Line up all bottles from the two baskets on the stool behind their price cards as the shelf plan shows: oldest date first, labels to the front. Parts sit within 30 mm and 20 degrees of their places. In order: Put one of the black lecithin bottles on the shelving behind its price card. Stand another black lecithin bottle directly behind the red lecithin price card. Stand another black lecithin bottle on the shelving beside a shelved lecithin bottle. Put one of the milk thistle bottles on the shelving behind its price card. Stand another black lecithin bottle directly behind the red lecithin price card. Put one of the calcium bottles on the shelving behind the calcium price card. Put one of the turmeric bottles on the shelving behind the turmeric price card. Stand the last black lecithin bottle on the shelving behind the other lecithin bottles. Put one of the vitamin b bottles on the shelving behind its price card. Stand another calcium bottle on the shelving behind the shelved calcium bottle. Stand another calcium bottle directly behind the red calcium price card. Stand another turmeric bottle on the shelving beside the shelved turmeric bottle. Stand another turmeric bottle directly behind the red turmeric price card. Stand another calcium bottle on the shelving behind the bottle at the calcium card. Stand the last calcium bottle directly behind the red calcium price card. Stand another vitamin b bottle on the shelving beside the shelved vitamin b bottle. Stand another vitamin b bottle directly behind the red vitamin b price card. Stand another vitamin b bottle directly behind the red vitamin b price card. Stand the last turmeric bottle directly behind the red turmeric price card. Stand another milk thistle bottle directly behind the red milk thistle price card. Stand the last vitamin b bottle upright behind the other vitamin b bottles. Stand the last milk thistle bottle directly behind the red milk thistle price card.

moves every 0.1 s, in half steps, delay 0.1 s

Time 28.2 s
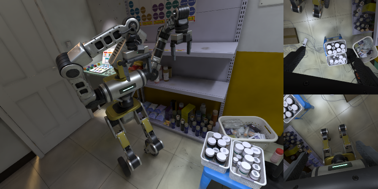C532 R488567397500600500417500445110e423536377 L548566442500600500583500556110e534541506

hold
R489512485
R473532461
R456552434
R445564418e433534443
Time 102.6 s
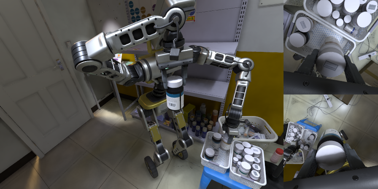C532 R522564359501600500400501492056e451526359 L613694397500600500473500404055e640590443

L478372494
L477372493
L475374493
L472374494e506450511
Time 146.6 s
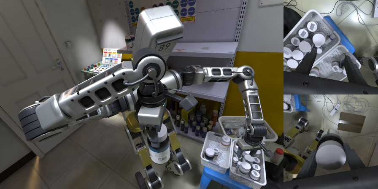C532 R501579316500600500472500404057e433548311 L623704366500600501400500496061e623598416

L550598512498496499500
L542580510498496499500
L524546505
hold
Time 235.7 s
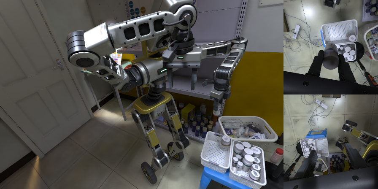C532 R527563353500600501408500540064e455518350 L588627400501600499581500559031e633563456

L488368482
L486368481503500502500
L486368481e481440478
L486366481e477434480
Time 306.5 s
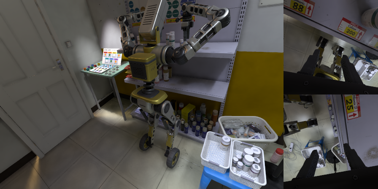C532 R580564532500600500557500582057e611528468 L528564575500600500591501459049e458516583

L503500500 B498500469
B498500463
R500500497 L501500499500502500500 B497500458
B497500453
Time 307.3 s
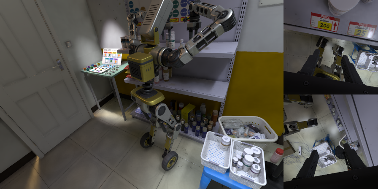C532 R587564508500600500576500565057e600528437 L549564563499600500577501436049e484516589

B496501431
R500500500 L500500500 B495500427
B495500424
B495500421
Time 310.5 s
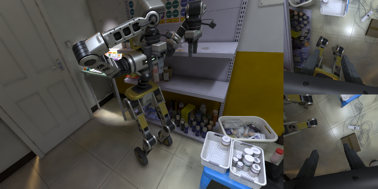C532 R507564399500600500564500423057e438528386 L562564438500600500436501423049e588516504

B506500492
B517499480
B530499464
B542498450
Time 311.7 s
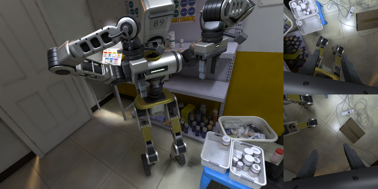C532 R488564352500600500527500404057e419528368 L554564364500600501410501457049e605516410

B519499477
R501498504
R504498504
hold
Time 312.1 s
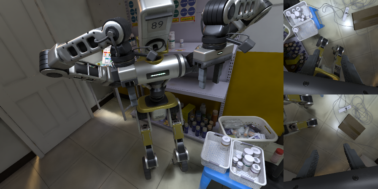C532 R483564346500600500521500402057e417528366 L550564354501600501408501462049e604516402

L502500500
hold
hold
hold
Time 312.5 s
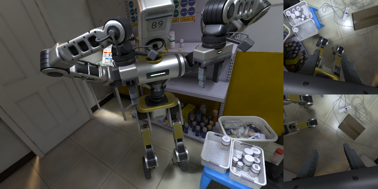C532 R484564347500600500521500402057e417528366 L551564355500600500408501462049e605516402

R500502500 L500502500
R500510500e500510500 L500510500e500510500
R500522500e500524500 L500524500e500524500
R500536500e500536500 L500536500e500536500
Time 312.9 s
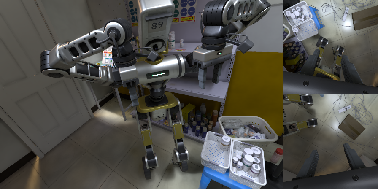C532 R484567347500600500521500402057e417531366 L551567355500600500408501462049e605519402

R500548500e498544500 L500548500e502542498
R500552500e498546498 L500552500e502544498
R500546500e498544500 L500546500e500542498
R500540500e500540500 L500540500e500540500
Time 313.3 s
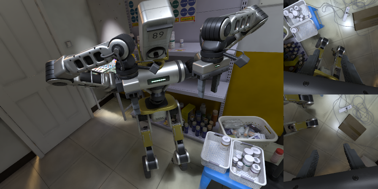C532 R484576346500600500521500402057e417538366 L551576355500600500408500462049e605526402

R500540500e500540500 L500538500e500540500
R500540500e500540500 L500540500e500540500
R500540500e500540500 L500540500e500540500
R500538500e500540500 L500538500e500540500
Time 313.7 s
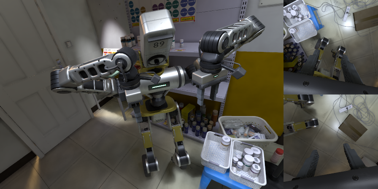C532 R484586346500600500521500402057e417549366 L551586355500600500408500462049e605536402

R500540500e500540500 L500540500e500540500
R500538500e500540500 L500538500e500540500
R500538500e500540502 L500538500e500540500
R500532500e502538502 L500532500e498538502
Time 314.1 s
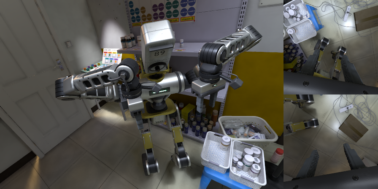C532 R484594346500600500521500402057e417557366 L551594355500600500408500462049e605545402

R500520500e502528502 L500522500e496530504
hold
hold
hold
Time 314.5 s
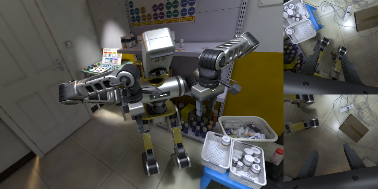C532 R484596346500600500521500402057e417561366 L551596355500600500408500462049e605549402

L500502500
hold
R500502500 L508512501500500500497
L530538503500502500500
L554566506
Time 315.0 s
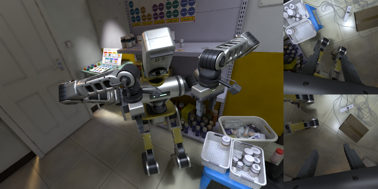C532 R484596346500600500521500402057e417561366 L551597355501600500408501462046e605549402

L572588508500504500500
L578598509500504500500e575576512
L580602509500504500500
L582602509500504500500
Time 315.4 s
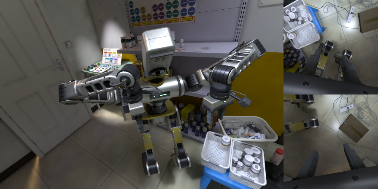C532 R484597346500600500521500402057e417561366 L567617357500600500407500464046e622565406

L579600511500504500500e559588533
L579602511500504500500e554598536
L582602509500504500500e546596543
L582602509500504498500e535590546
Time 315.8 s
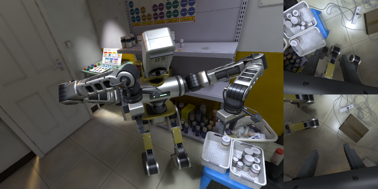C532 R484597346500600500521500402057e417561366 L584640360500600501405500467046e634585415

L580600509498504498500e526578553
L580600509498504500500e516566552
L582600509500504500500e511554547
L582602509500504498500e508540539
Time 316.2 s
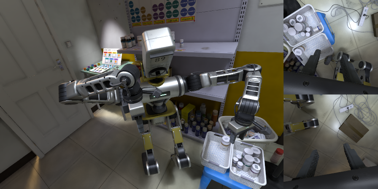C532 R484597346500600500521500402057e417561366 L601661362499600500404500470046e637600425

L582602507498504498500
L582602509498504500500
L582600509500504500500
L580600509500504500500
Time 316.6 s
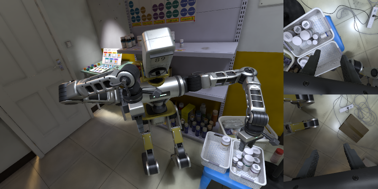C532 R484597346500600500521500402057e417561366 L619684365500600500404500473046e638605430

Re498500500 L580600507498504500500e500516482
L580602507498504500500
L580602509
L576596504498504500500
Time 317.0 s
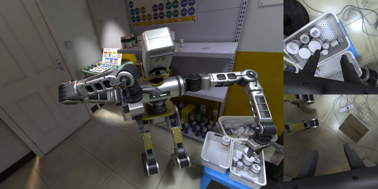C532 R484597346500600500521500402057e417561366 L636706367500600501403500476046e637608423

L566584503
L550562503
L526530501
hold
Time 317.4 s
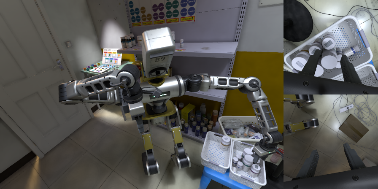C532 R484597346500600500521500402057e417561366 L649721369499600500402499478046e636614416

hold
hold
L498528502500502498500
L498558504
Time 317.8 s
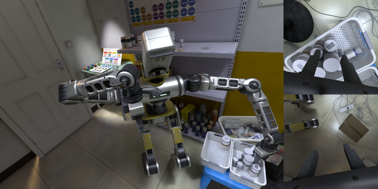C532 R484597346500600500521500402057e417561366 L649722368500600500402500478046e635614414

L498572502
L500568500
L500554500
L500538500
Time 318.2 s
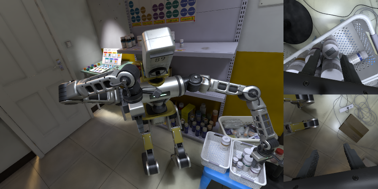C532 R484597346500600500521500402057e417561366 L649736369500600500402500479046e631624408

L500530500
L500530500
L500530500
L500528500
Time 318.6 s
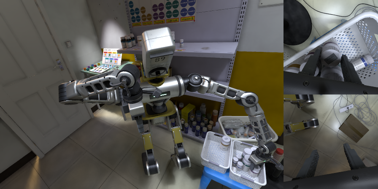C532 R484597346500600500521500402057e417561366 L649743369500600500402500479046e629630405

L500516500
L500506500
hold
hold
L500500500500500500460
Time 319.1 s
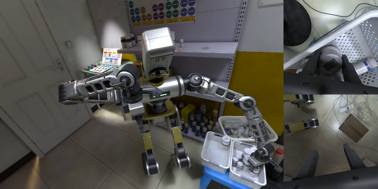C532 R484597346500600500521500402057e417561366 L649746369500600500402500479046e627632405

L500500500500500500460
L500500500500500500490
L500500500500500500490
L500494500500500500490
L500470500
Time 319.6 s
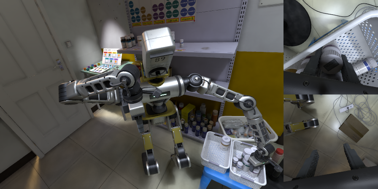C532 R484597346500600500521500402057e417561366 L649746369500600500402500479042e628632405

L502442500
L502408498
L500384500
L498370500
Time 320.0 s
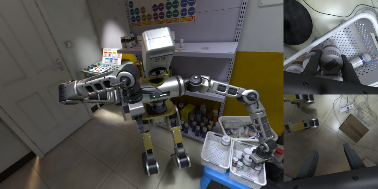C532 R484597346500600500521500402057e417561366 L649731369501600500402501479042e634617412

L494368499
L482370498
L466374496
L448380494
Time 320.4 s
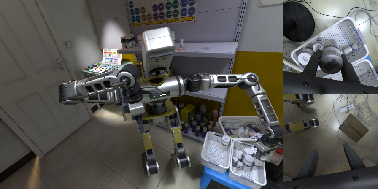C532 R484597346500600500521500402057e417561366 L646704369501600499402501479042e638607429

L437384491
L427390490
L419394489
L413400488
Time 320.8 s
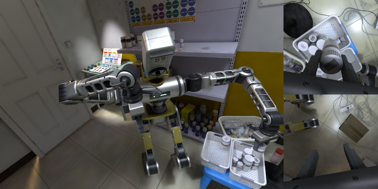C532 R484597346500600500521500402057e417561366 L632679366501600499402501479042e637605436

L409402488
L407404488
L405406487
L403406487
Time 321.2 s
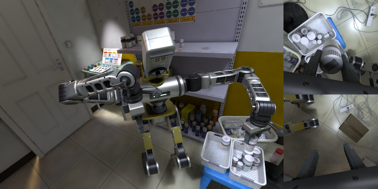C532 R484597346500600500521500402057e417561366 L613659363501600499402501478042e638603430

L403406487e492464431
L405406489e488452428
L407404490e479446421
L407406488
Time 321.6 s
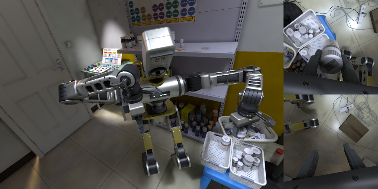C532 R484597346500600500521500402057e417561366 L593639361501600499402501478042e636594415

L405406487502500502500
L405408487
L405406487
L405406487
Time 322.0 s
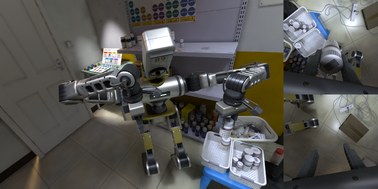C532 R484597346500600500521500402057e417561366 L575621358501600500402501478042e629584402

L409410490e430426446
L417418491e431420468
L431432490e438432481
L460460494
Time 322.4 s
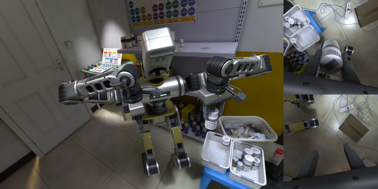C532 R484597346500600500521500402057e417561366 L554600355500600500402501478042e612565389

hold
L500500500
hold
hold
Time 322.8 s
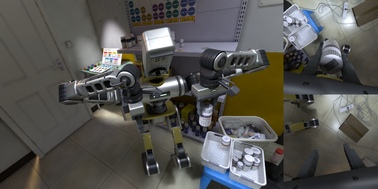C532 R484597346500600500521500402057e417561366 L551597354500600500402500478042e610564388

B499500503
B499500509
B500500516
B501500522
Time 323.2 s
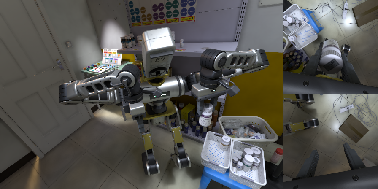C532 R485597346500600500523500403057e419561364 L552597355500600500403500477042e611564391

L502500500 B500500528
B500500534
B500500540
B500500545
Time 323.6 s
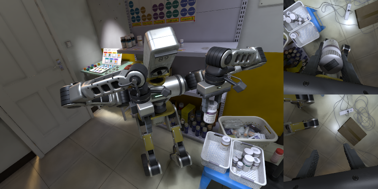C532 R493597345500600500532500405057e426561356 L559597360500600500405500468042e615564402

B500500550
R502500501 B500500556
B500500561
B500500565
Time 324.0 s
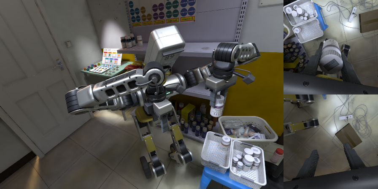C532 R506597344500600500544500410057e436561347 L569597367500600500410500456042e619564415

B500500569
B500500573
L502498501 B500500576
B500500579
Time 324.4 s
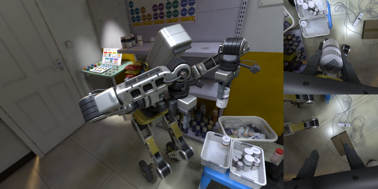C532 R527597346500600500564500423057e462561332 L583597384500600500423500436042e620564445

B500500581
B500500583
B500500584
B500500586
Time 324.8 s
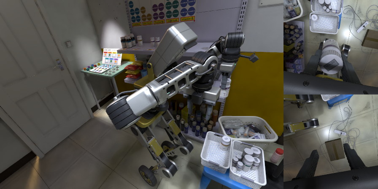C532 R548597354500600500581500441057e489561324 L593596404500600500441500419042e614564472

B500500586
B500500586
B500500586
B500500585
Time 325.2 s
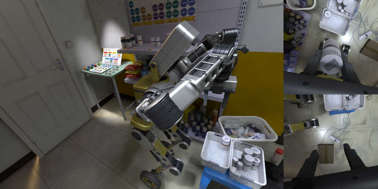C532 R568597367500600500593500463057e518561323 L598596427500600500463500407042e601564499

B500500583
B500500581
B500500580
B500500577
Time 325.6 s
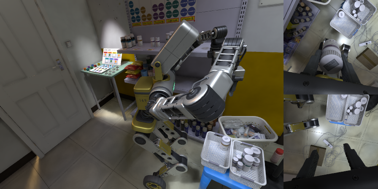C532 R582597384500600500599500487057e545561329 L597596450500600500487500401042e583564520

B500500573
B500500569
B500500566
B500500562
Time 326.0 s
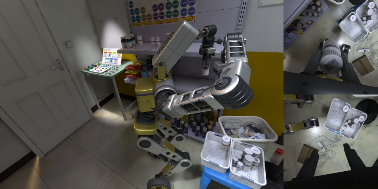C532 R592597402500600500600500509057e566561340 L592596469500600500509500400042e563564534

B500500556
B500500551
L500500498 B500500546
B500500541
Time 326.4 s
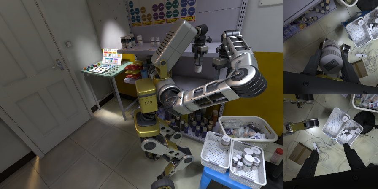C532 R596597415500600500597500524057e577561348 L586596482500600500524500403042e551564540

B500500535
B500500529
B500500522
R500500498 B500500516
